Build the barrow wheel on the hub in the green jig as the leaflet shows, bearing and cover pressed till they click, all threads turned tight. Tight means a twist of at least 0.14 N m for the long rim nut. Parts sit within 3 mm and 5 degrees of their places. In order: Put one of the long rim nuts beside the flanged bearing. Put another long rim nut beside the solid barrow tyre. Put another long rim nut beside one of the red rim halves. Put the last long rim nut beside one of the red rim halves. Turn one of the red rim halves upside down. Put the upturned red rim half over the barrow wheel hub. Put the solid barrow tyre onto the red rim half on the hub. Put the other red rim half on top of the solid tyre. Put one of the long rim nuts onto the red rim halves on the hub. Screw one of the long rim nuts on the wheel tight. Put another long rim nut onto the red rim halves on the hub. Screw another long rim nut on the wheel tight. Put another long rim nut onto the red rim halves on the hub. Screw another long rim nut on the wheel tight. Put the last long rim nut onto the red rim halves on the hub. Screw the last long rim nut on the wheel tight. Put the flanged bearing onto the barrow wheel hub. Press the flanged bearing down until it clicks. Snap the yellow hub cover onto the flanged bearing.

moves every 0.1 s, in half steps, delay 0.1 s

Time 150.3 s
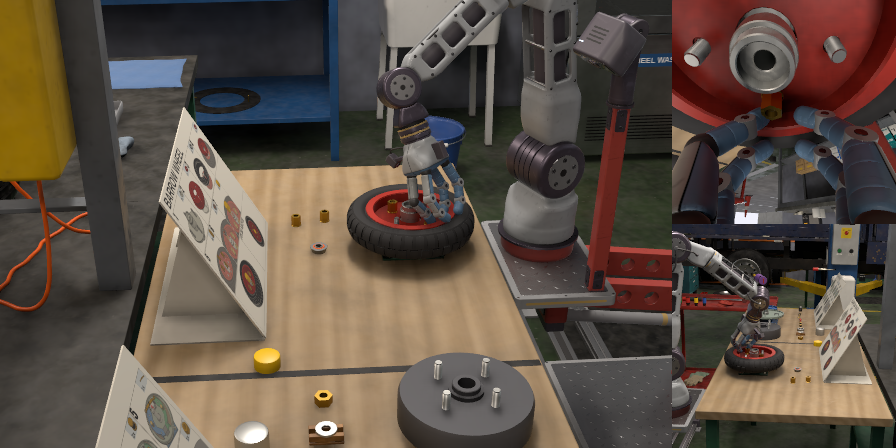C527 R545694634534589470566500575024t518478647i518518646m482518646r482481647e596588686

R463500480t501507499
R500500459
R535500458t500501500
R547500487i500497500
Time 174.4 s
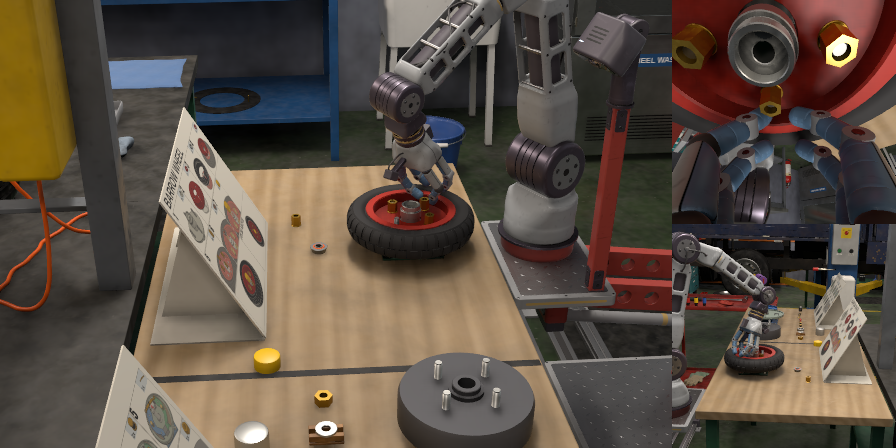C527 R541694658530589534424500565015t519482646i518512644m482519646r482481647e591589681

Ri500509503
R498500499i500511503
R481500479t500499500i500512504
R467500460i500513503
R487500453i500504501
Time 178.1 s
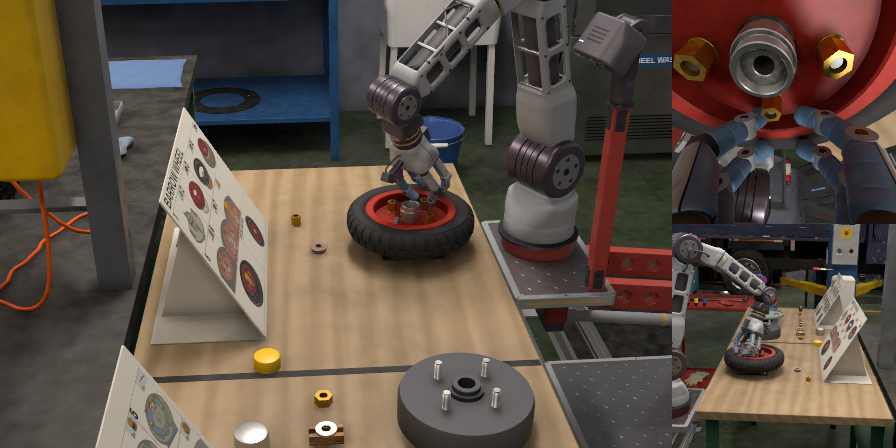C527 R539694656530589534424500565026t518476648i518518646m482519646r482481647e589589680

R519500465t501507498i500501500
R541500500t500503499
R540500534t500501500
R514500548
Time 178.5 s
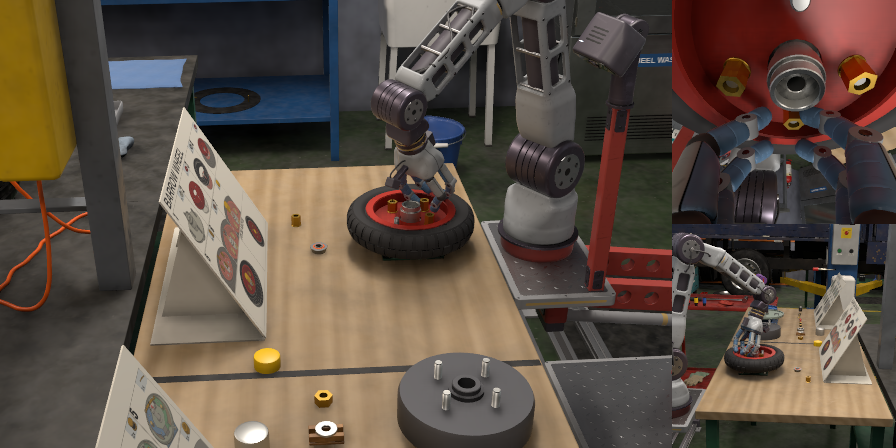C527 R543694652529589535424500565027t519482646i518524648m482519646r482481647e588589678

R479500534i500494499
R459502500i500498499
R460500467t500499500i500502501
R486500452
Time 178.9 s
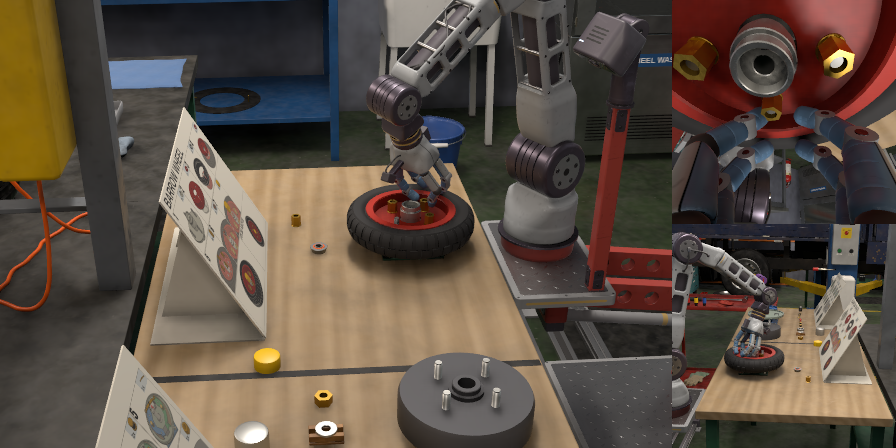C527 R539694656530589534424500565026t518476648i518518646m482519646r482481647e589589680

R518500464t501507498
R541500500
R540500534t500501500
R513500545i500496499
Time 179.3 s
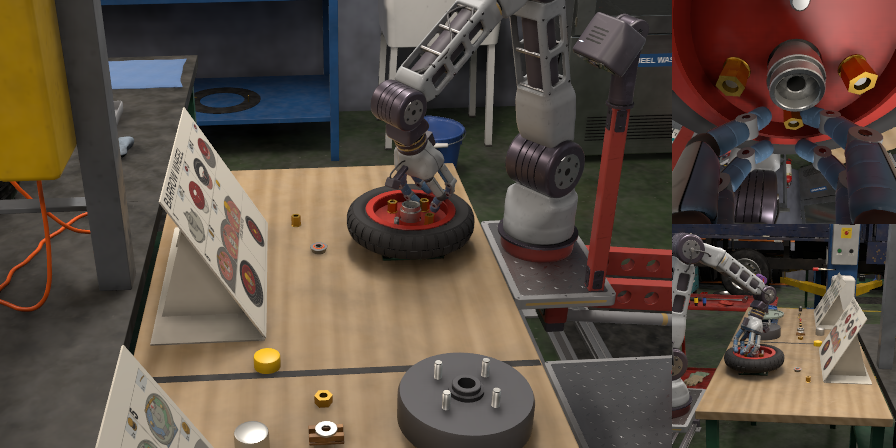C527 R543694652529589535424500565027t519482646i518525648m482519646r482481647e588590678

R479500534i500494498
R459500500i500498499
R461500470
R487500470i500502501
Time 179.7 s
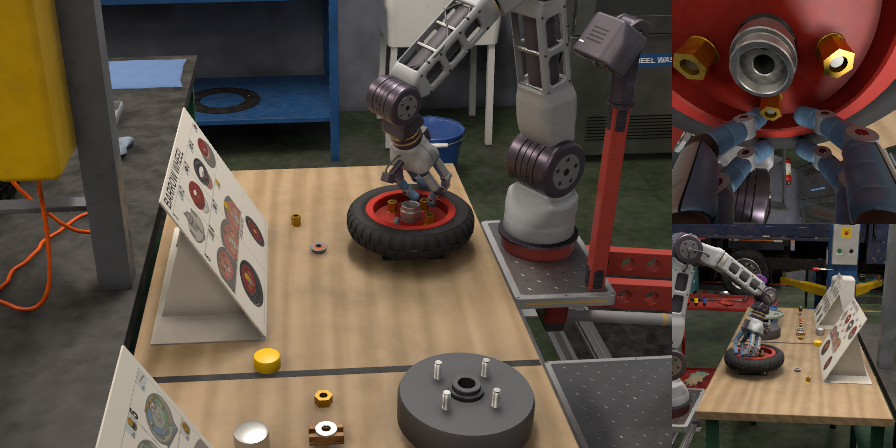C527 R539694656530589534424500565026t518476648i518518646m482519646r482481647e589589680

R517500492t501507498
R523500503t500505498
R510500502
Rt499500500
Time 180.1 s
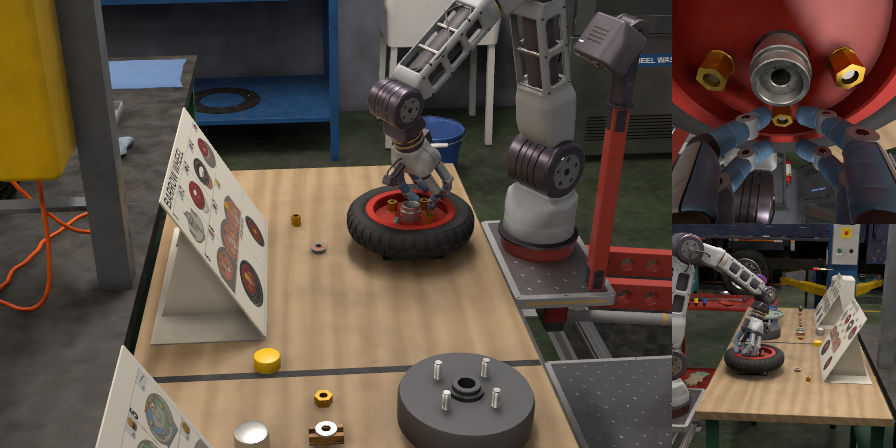C527 R540694654530589535424500565021t519482646i518519647m482519646r482481647e588589678

Rt500499501
R499500502500498500500
R499500502500486500500
R500500500500472500500
R500500500500464500500
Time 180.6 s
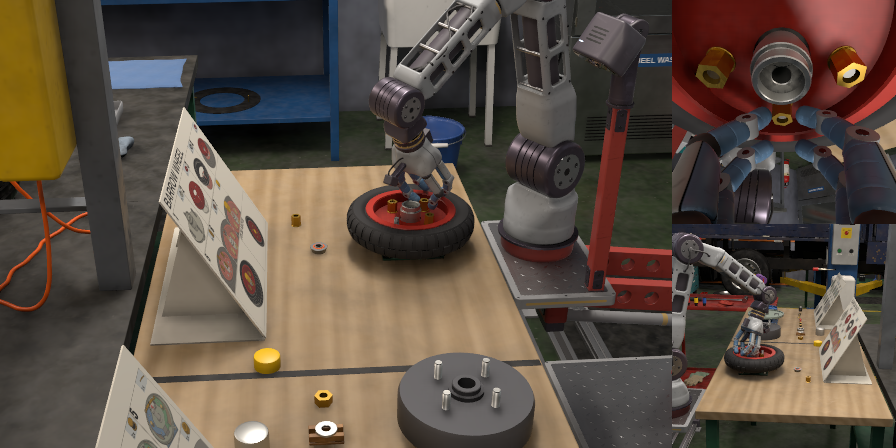C527 R540694654528589536422500562022t519481647i518519647m482519646r482481647e589589679

R497500501500466500500
R497500501500478500500
hold
hold
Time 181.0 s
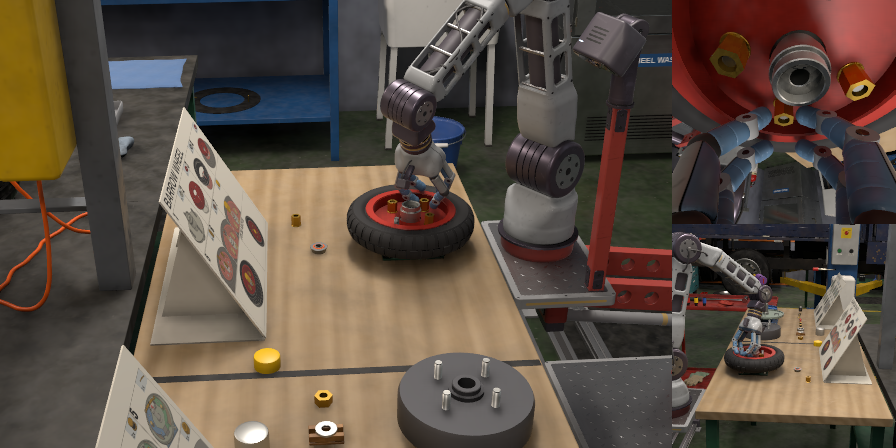C527 R540694654520589541410500543022t519481647i518519647m482519646r482481647e591589679

Rt500502500i500498500m500499500r500502500
Rt500505500i500495500m500496500r500505500
Rt500505500i500495500
Rt500505500i500494500m500496500r500505500
Rt500500499i500499500m500496500r500505500
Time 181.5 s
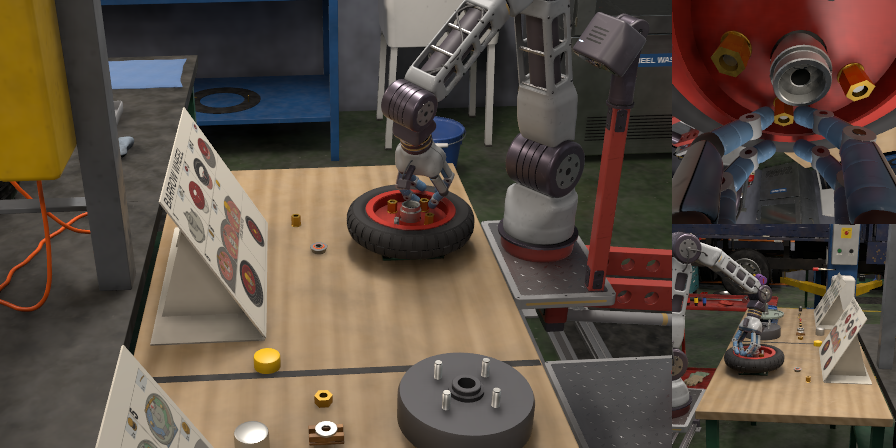C527 R540694654520589541410500543015t519485647i518516647m482516646r482484647e591589679

Rt500500499m500496500r500505500
Rm500496500r500505500
Rm500496500r500505500
Rm500496500r500505500
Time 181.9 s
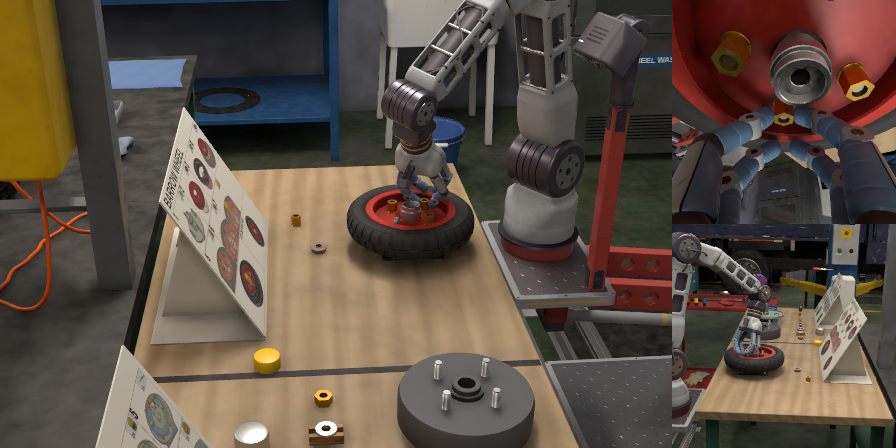C527 R540694654520589541410500543016t519484647i518516647m482512646r482490647e591589679

Rm500495500r500505500
Rm500495500
Ri500497499m500499500r500501499
Rt500511496i500483493m500486493r500515492
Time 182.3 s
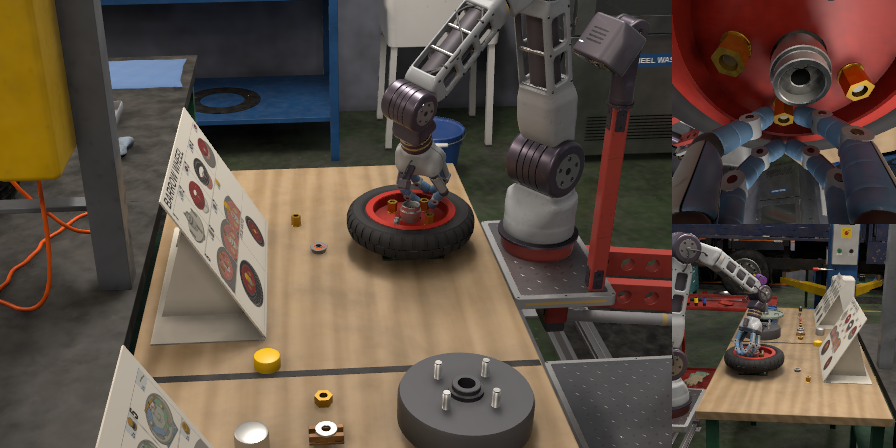C527 R540694654520589541410500543014t519485646i518515647m482507647r482495646e591589679

Rt500521490i500469483m500473482r500529481
R500500500500502500500t500527485i500461475m500464474r500537473
R501500498500516500500i500462476r500535474
R503498499500530500500
R503498497500536500500m500466476r500535475
R502498496500536500500
